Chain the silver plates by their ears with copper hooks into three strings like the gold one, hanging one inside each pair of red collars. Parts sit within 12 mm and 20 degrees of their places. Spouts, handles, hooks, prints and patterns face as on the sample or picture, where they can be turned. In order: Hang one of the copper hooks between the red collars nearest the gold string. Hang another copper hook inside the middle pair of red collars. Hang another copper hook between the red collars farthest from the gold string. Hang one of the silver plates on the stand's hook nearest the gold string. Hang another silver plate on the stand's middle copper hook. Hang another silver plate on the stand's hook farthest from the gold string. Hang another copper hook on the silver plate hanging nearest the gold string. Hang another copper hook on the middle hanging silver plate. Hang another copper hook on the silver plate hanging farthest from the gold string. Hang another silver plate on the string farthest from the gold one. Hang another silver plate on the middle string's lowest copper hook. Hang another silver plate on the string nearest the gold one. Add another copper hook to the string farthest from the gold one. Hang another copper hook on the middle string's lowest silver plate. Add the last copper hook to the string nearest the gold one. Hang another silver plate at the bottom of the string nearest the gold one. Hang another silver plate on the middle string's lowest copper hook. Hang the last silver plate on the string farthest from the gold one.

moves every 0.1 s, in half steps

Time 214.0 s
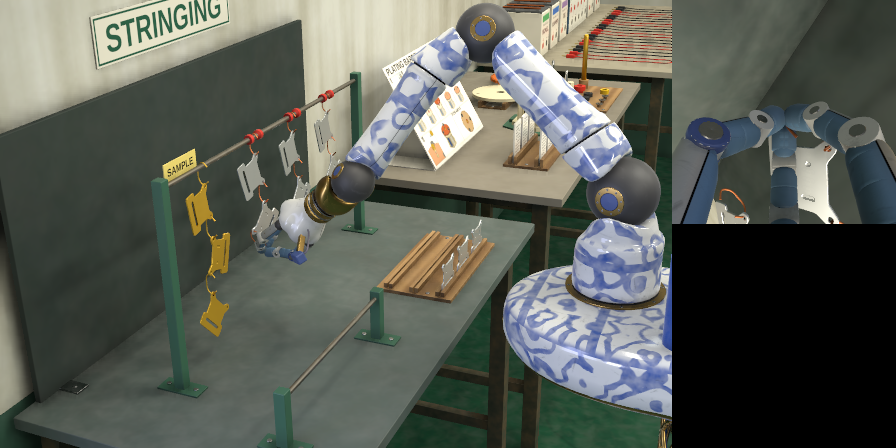C522 R460675650433562542443422524000t500493646i508504646m493504647e557577633

R496516500519500538500i497500498
R494512497520498539500e474556540
R493510499520498539500e470562536
R494510501518498536500i498499499m502499499e466562526
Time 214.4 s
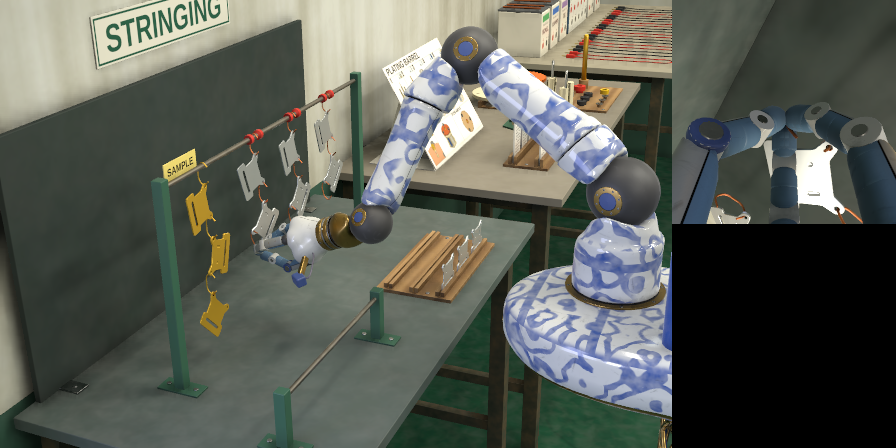C522 R458677650420536548466407512000t500493646i508505646m493504647e552587641

R497508499513498523500t500501500i499499500m501500500e477540513
Rt500499500i501500500m499500500
Rt500498500m499501500
Rt500497500i502501500m498501500
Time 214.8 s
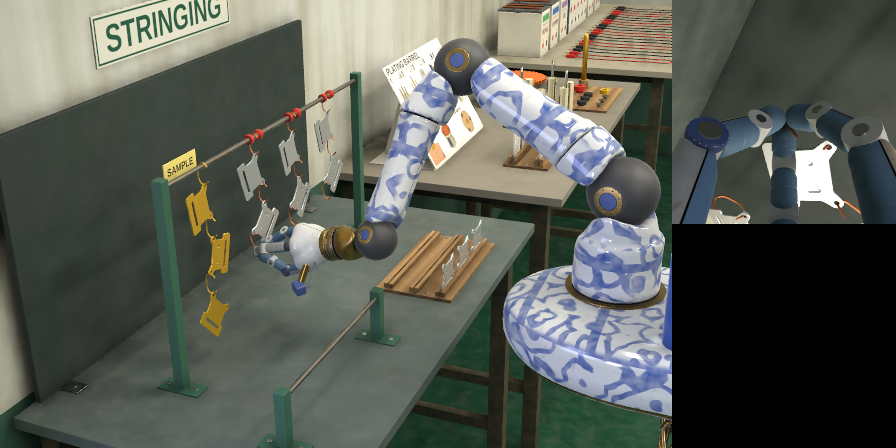C522 R458678650418529549472404508002t500492646i509505646m492504647e549592642

Rt500497500m497502500
Rt500494500i505503500m494503500
Ri503502500
Rt500496500
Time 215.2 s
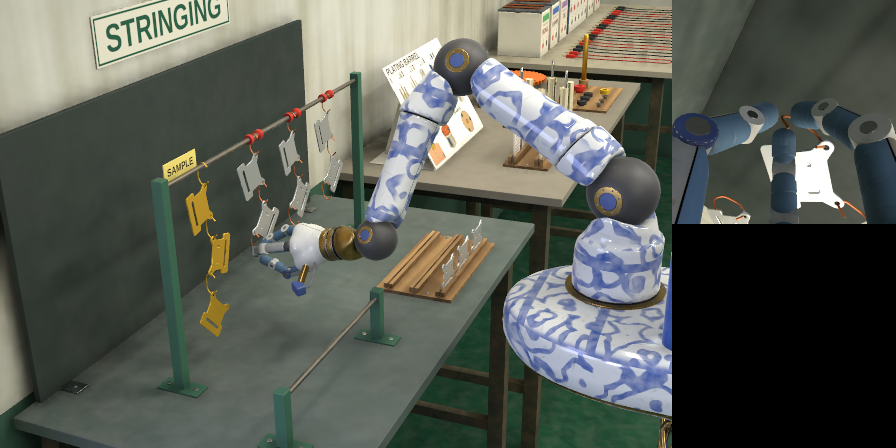C522 R458678650418529549472404508013t500486646i513507646m487507647e549592642

hold
hold
hold
hold
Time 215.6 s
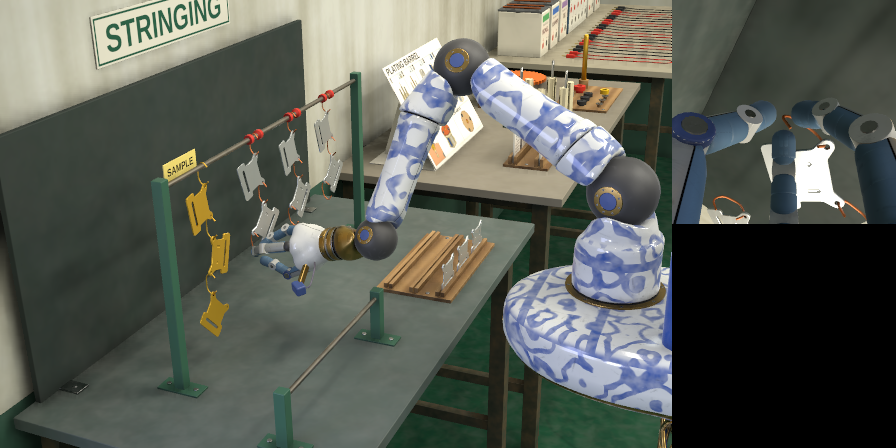C522 R458678650418529549472404508014t500485646i513507646m486508647e549592642

hold
R520498491
R540498482
R559496474
